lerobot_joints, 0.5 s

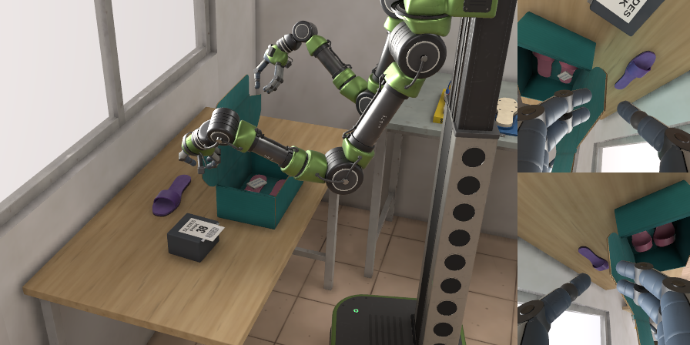R joints 33 5 122 28 -81 -158, 528 -345 282, 34 51 -79, -83 55 0, 27, tips 0 -23 145, 12 22 147, -12 21 147. L joints 10 20 101 29 -77 -163, 642 186 276, 9 -59 -80, 99 15 -1, 28, tips 0 23 145, 12 -22 146, -12 -22 146. Torso joints 691. Base. Camera 268 1844 1255, 11 -85 -51, -99 -12 0
{"right_j1.pos": 32.9, "right_j2.pos": 5.2, "right_j3.pos": 121.9, "right_j4.pos": 28.0, "right_j5.pos": -80.7, "right_j6.pos": -157.5, "right_grip.pos": 22, "right_thumb_x.pos": 0.0, "right_thumb_y.pos": -22.8, "right_thumb_z.pos": 145.4, "right_index_x.pos": 11.5, "right_index_y.pos": 21.9, "right_index_z.pos": 146.7, "right_middle_x.pos": -11.5, "right_middle_y.pos": 21.2, "right_middle_z.pos": 146.9, "left_j1.pos": 10.3, "left_j2.pos": 20.0, "left_j3.pos": 100.9, "left_j4.pos": 29.0, "left_j5.pos": -77.2, "left_j6.pos": -162.6, "left_grip.pos": 22, "left_thumb_x.pos": 0.0, "left_thumb_y.pos": 23.4, "left_thumb_z.pos": 145.1, "left_index_x.pos": 11.5, "left_index_y.pos": -21.5, "left_index_z.pos": 146.3, "left_middle_x.pos": -11.5, "left_middle_y.pos": -22.2, "left_middle_z.pos": 146.3, "t1.pos": 691.1, "forward.pos": 0.0, "left.pos": 0.0, "turn_left.pos": 0.0}

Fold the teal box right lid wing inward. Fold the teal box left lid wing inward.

{"right_j1.pos": 32.9, "right_j2.pos": 5.1, "right_j3.pos": 121.9, "right_j4.pos": 28.1, "right_j5.pos": -80.7, "right_j6.pos": -157.5, "right_grip.pos": 22, "right_thumb_x.pos": 0.0, "right_thumb_y.pos": -23.6, "right_thumb_z.pos": 145.1, "right_index_x.pos": 11.5, "right_index_y.pos": 22.3, "right_index_z.pos": 147.3, "right_middle_x.pos": -11.5, "right_middle_y.pos": 22.0, "right_middle_z.pos": 147.4, "left_j1.pos": 9.9, "left_j2.pos": 21.8, "left_j3.pos": 98.5, "left_j4.pos": 31.2, "left_j5.pos": -76.8, "left_j6.pos": -164.1, "left_grip.pos": 23, "left_thumb_x.pos": 0.0, "left_thumb_y.pos": 23.8, "left_thumb_z.pos": 145.0, "left_index_x.pos": 11.5, "left_index_y.pos": -21.4, "left_index_z.pos": 146.3, "left_middle_x.pos": -11.5, "left_middle_y.pos": -22.3, "left_middle_z.pos": 146.2, "t1.pos": 691.1, "forward.pos": 0.0, "left.pos": -0.1, "turn_left.pos": 0.0}
